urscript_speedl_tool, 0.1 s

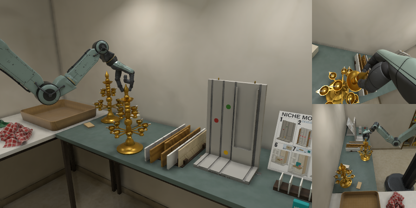R -176 312 1347, 0 100 0, 94 0 33, 12, tips 20 34 148, 21 78 150, 9 54 76, -13 51 67. Base. Camera 1484, -1 29 96, 100 3 0

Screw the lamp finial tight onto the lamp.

speedl(in_tool([0.000, 0.000, 0.000, 0.00, 0.00, 0.00]), a=5)
rq_move(215)
set_thumb([-0.020, -0.021, 0.000])
set_index([0.010, 0.022, 0.000])
set_middle([0.000, 0.000, 0.000])
set_ring([0.000, 0.000, 0.011])
set_base([0.000, 0.000, 0.00])
